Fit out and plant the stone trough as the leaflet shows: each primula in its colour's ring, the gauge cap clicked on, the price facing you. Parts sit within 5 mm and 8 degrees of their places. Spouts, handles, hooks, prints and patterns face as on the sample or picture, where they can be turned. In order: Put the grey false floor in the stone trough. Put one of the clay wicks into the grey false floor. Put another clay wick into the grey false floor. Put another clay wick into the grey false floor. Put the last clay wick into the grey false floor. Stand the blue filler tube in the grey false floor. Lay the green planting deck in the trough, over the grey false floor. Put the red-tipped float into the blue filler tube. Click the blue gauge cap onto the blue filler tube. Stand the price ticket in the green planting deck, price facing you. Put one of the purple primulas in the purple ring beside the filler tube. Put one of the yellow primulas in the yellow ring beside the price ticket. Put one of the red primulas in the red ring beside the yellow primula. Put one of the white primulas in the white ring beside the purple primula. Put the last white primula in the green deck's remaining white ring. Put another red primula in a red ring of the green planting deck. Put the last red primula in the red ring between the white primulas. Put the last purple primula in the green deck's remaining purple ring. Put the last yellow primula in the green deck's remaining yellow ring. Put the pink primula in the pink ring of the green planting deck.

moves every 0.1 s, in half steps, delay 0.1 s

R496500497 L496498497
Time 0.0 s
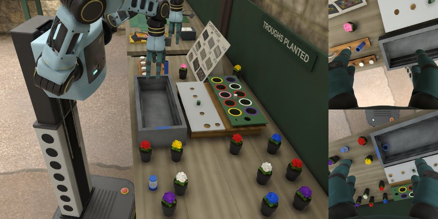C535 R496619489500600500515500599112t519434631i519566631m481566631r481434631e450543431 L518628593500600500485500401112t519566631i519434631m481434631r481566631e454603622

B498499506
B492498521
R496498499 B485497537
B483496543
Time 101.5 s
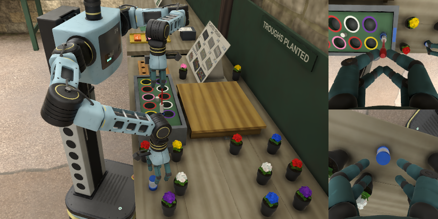C535 R499693424500600500462500592048t519467631i519532631m481532631r481468631e434603404 L497638492500600500513500401008t518511631i519488631m481494630r481506630e518593565

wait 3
L498510502502500498500
L498524502506500498500
L496546502
L498562502
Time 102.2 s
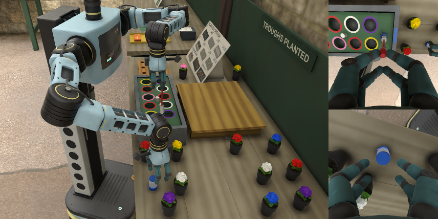C535 R499693424500600500462500592048t519467631i519532631m481532631r481468631e434603404 L497641492500600502513502401008t518511631i519488631m481494630r481506630e518594564

L498574502
L498578504
L498580504
L498580504
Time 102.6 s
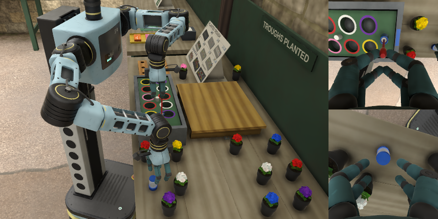C535 R499693424500600500462500592048t519467631i519532631m481532631r481468631e434603404 L497654492500600503513503401008t518511631i519488631m481494630r481506630e519599563

L498582502
L498580502
L498570502
L498558504
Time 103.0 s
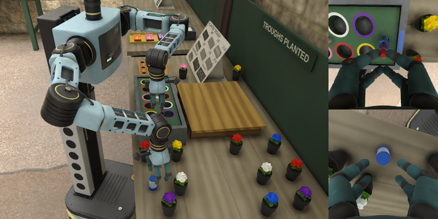C535 R499693424500600500462500592048t519467631i519532631m481532631r481468631e434603404 L497665491500600503513503401008t518511631i519488631m481494630r481506630e519604563

L498536504
hold
L498506502
Lt500493497i500515493
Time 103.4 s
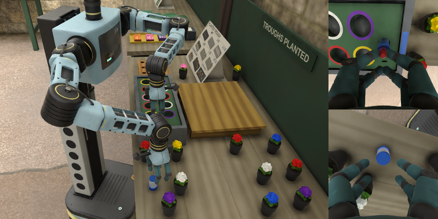C535 R499693424500600500462500592048t519467631i519532631m481532631r481468631e434603404 L497672492500600503513503401008t518511631i519488631m481494630r481506630e519607563

hold
hold
R498518502500502498500t500505500i500495500m500495500r500505500 Lt500496499i500507497m500505498r500495498
R498538500e508520502 Lt500499500i500499500m500501500r500501500e500498500
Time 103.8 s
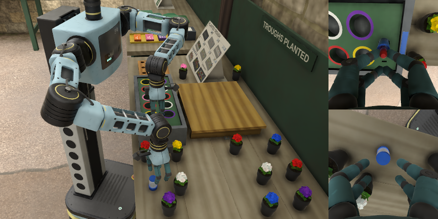C535 R499694424500600500462500592047t519468631i519531631m481531631r481469631e434603404 L497672491501600503513503401008t518512631i519488631m481494630r481506630e519607563

R496552500t500505500i500495500m500495500r500505500 Lt500502500i500497500m500498500r500502500
R498554502t500506500i500495500m500495500r500505500 L500496502t500504500i500496500m500496500r500504500
R498542502t500506500i500495500m500495500r500505500 L500488502t500509500i500492500m500489500r500511500
R498530504t500506500i500495500m500495500r500505500 L500476506t500507500i500494500m500489500
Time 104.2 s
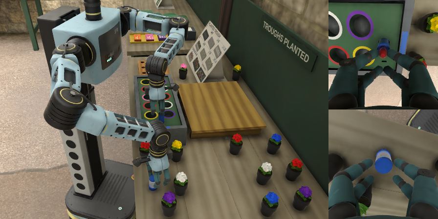C535 R499702424500600500462500593033t519476631i519525631m481525631r481475631e437607405 L497671491501600503513503401018t518517631i519483631m481489630r481511630e519607563

R498516502t500506500i500495500m500495500r500505500 L501456514t500503500i500497500m500491501r500509501
Rt500506500i500495500m500495500r500505500 L507442530500496500500
Rt500501500i500501500m500495500r500505500 L518446565500488500500
R498498502m500495500r500505500 L528460599500480498500
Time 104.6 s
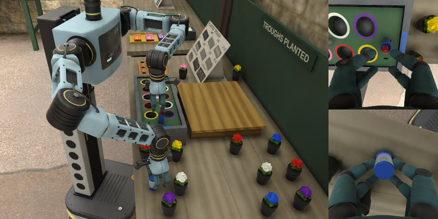C535 R499704424501600500462500593026t519481632i519523631m481520631r481480631e437608405 L498664495501600502515502401024t518520631i519480631m481481631r481519631e520603567

R498486504m500495500r500505500 L537478624500476498500m500499500r500501500
R500472504m500495500r500505500 L541488636500474498500
R502450508500500500500m500495500r500505500 L541496640500474498500
R503430518m500495500r500505500 L539500642500472498500
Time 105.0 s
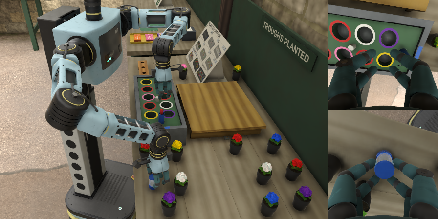C535 R499701424501600500462500593028t519480632i519524631m481514631r481486631e436607404 L505661515502600501529501404024t518520631i519480631m481480631r481520631e522601589

R510416540502500504500m500495500r500505500 L539504642502472498500
R521410567502500506500m500495500r500505500 L541506642502472500500
R530414593504500508500m500495500r500505500 L539508644502472500500
R536420611504500510500m500495500r500505500e573468523 L537508643500472498500
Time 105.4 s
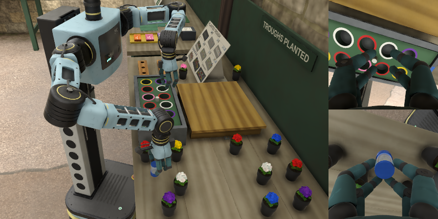C535 R502687433498600501463498593028t519480632i519524631m481508631r481492631e438603405 L511661537502600501543500410024t518520631i519480631m481480631r481520631e516602613

R535424623506500510500t500504499i500496499m500497499r500503499 L532508645500472498500
R531428629506498510500t500509497i500487497m500490495r500510495 L529506645500472498500
R525430631506500510500t500514495i500479493m500482490r500518490 L523506645500472498500
R519432633506500510500t500515494i500477491m500480488r500520488 L517506645502472498500
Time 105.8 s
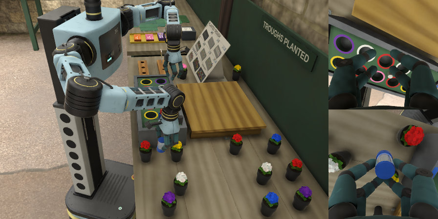C535 R508676453493600503463494593024t519482631i519522631m481506630r481494630e451598410 L517662560503600501556499417024t518520631i519480631m481480631r481520631e501604635

R511432633506500512500t500515494i500477491 L510506647502472498500
R503434634506500512500 L506506646502472498500
R495436630506500510500 L502506646500472498500
R491442626506500510500e566476561 L498508646500472498500
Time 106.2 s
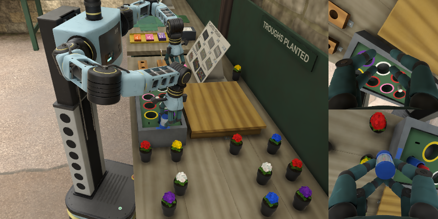C535 R509666472487599505463490592023t519483630i519522631m481505630r481495630e461595416 L519663581504600501567498426024t518520631i519480631m481480631r481520631e484604646

R490458612506500508500e556480556 L492508646500470498500e355504533
R490476594506500508500e548488552 L486506646500470498500e361506519
R492498566 L480506645500472498500e366508507
R494512540 L477506643500472498500e378502497
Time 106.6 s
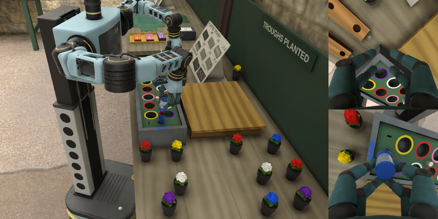C535 R508660491482598508464486592023t519483630i519522631m481505630r481495630e472592427 L518665607505600500579497439024t518520631i519480631m481480631r481520631e455605653

R495514518 L471506641500472498500e386502490
R496510506 L467506641502472498500e399502484
L463506643502472498500e409502481
L461506643500472498500e421500479
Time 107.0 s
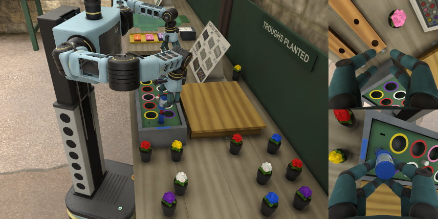C535 R508662494481598508464485592023t519483630i519522631m481505630r481495630e473593428 L513666630506600501588495452024t518520631i519480631m481480631r481520631e437606651

L459508643500472498500e437500480
L459508641500472498500e451500482
L459510641500472498500e465504485
L459514639500474498500e476508489
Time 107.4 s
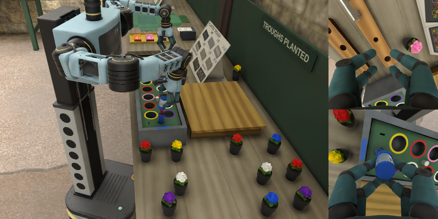C535 R508662494482598509464485592023t519483630i519522631m481505630r481495630e473593428 L507667652507600500594494466024t518520631i519480631m481480631r481520631e427606648

L461520633500474500500e484504493
L463528621500476500500e496508498
L471532591502482500500
L480530561502488500500
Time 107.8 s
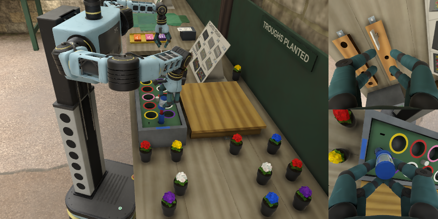C535 R508662494482598509464485592023t519483630i519522631m481505630r481495630e473593428 L502671670507600500597493478024t518520631i519480631m481480631r481520631e426607647

L489522532
hold
hold
hold
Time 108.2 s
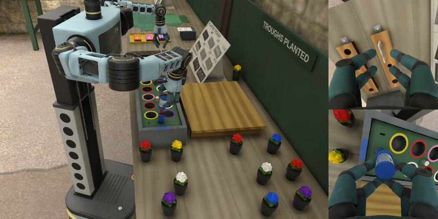C535 R508662494482598509464485592023t519483630i519522631m481505630r481495630e473593428 L501674676507600501598494481024t518520631i519480631m481480631r481520631e427608648

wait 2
L498498500
R498500496
hold
R496500496
hold
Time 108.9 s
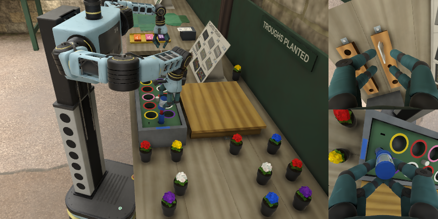C535 R508662493481598509464485592023t519483630i519522631m481505630r481495630e473593428 L501674676507600501598494481024t518520631i519480631m481480631r481520631e427608648

hold
Rt500514495i500476490
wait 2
R500512494502498500500
R504524492506498500500
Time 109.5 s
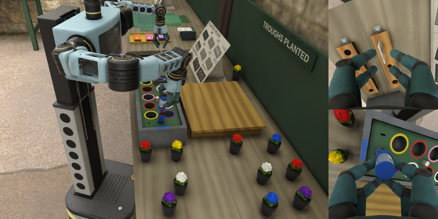C535 R508662493482598509464485592023t519483630i519522631m481505630r481495630e473593428 L501674676507600501598494481024t518520631i519480631m481480631r481520631e427608648

R502534492
R500534494
R498526498
R498518498
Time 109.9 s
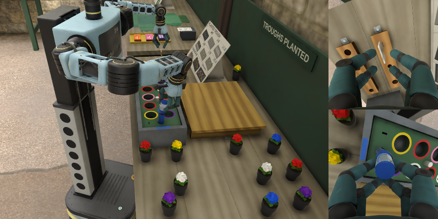C535 R508667492481598511463483591023t519483630i519522631m481505630r481495630e473596427 L501674676507600501598494481024t518520631i519480631m481480631r481520631e427608648

R494510500
R492506502
R490502502498500496500
R492502502496500488500
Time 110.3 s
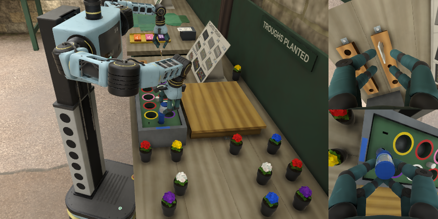C535 R508669493481598511463483591023t519483630i519522631m481505630r481495630e473596427 L501674676507600501598494481024t518520631i519480631m481480631r481520631e427608648

R490502502491500478500
R488504502487500471500
R490504504489500474500
R492504502491500480500
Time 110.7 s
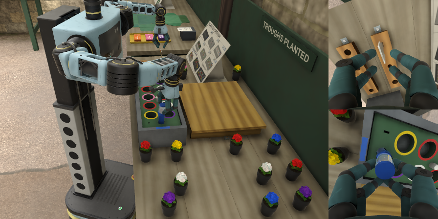C535 R507670493491599507462490592023t519483630i519522631m481505630r481495630e472595427 L501674676507600501598494481024t518520631i519480631m481480631r481520631e427608648

R494504502
hold
hold
R498500498
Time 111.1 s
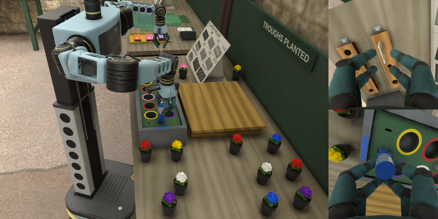C535 R506670493499600503461497592023t519483630i519522631m481505630r481495630e472593427 L501674676507600501598494481024t518520631i519480631m481480631r481520631e427608648

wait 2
R498506498t500520492i500468484m500473482r500527482
R498510498t500521491i500466482m500471480r500529480
R498516498i500465482
R498522498i500466482m500471479r500529479
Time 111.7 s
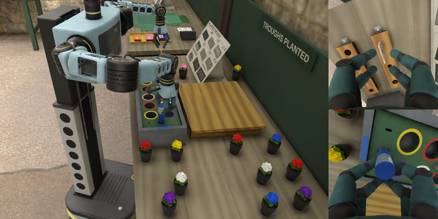C535 R506671493499600502461497592022t519483630i519521630m481505630r481495630e472593427 L501674676507600501598494481024t518520631i519480631m481480631r481520631e427607648

R498526498
R498530498
Rt500522490i500467484
hold
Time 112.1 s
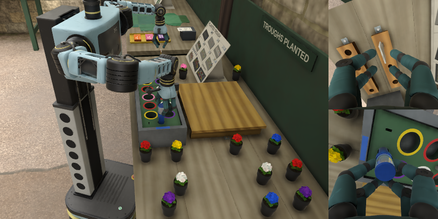C535 R506672493499600502461498592022t519483630i519522629m481505630r481495630e473594428 L500674676507600501598493481024t518520631i519480631m481480631r481520631e427607648

hold
hold
R498518498
R498510498
R498502496
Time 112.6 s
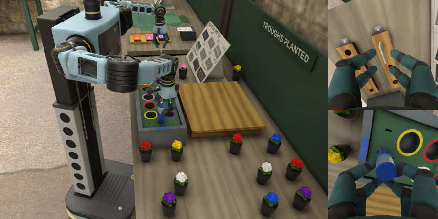C535 R506672493498600502461497592022t519484629i519522630m481505630r481495630e473594428 L500674676507600501598493481024t518520631i519480631m481480631r481520631e427608648

R498498496
hold
hold
hold
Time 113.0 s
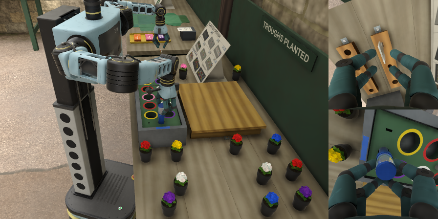C535 R507671493499600502461497592022t519484629i519523630m481505630r481495630e472594427 L501674676507600501598494481024t518520631i519480631m481480631r481520631e427608648

Rt500516494i500473490m500477486r500523486 L496500498500488498500t500499500i500501500m500501500r500499500
Rt500506498i500490497m500492496r500508496 L498502498498476498500t500494498i500510497m500510497r500490497
Rt500499500i500501500m500501500r500499500 L498504496498464498500t500497500i500503500m500503500r500497500
Rt500497500i500503500m500503500r500497500 L498508496496458500500t500492498i500512496m500512496r500487496e502508500
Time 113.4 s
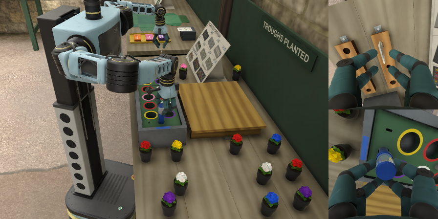C535 R506671493499600503461497592025t519483630i519524630m481506630r481494630e472594427 L501675676507600501599493492015t518516630i519485630m481485630r481515630e426607648

R496500500t500495500i500505500m500505500r500495500 L498514496498460500500t500502501i500498501m500498501r500501501
R496496500t500481501i500518501m500525501r500475501 L496520498498466500500t500502501r500503501
R498488500t500477501i500521501m500530501r500470501 L496516498r500506502
R498474498t500486500i500514500 Lm500497501
